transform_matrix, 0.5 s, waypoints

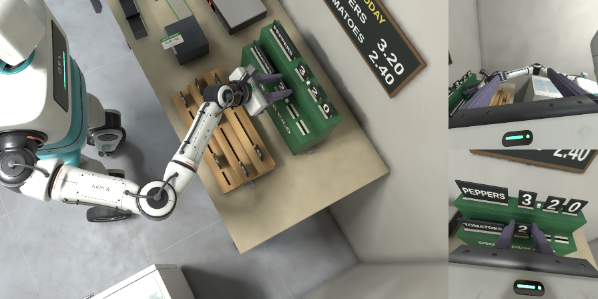R 711 -22 185, 76 29 -58, 35 -94 0, 44. L 336 80 516, 30 -93 -20, -87 -36 35, 128. Base. Camera 460 -500 1312, 5 26 -96, 99 -13 2
right matrix: 0.542 0.352 0.763 0.711 0.205 -0.936 0.286 -0.022 0.815 0.002 -0.579 0.185; gripper: 0.044
left matrix: 0.394 -0.867 0.305 0.336 -0.064 -0.356 -0.932 0.080 0.917 0.348 -0.195 0.516; gripper: 0.128
base: 0.000 0.000 0.000

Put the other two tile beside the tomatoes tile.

right matrix: 0.541 0.352 0.764 0.711 0.205 -0.936 0.286 -0.022 0.816 0.001 -0.579 0.172; gripper: 0.033
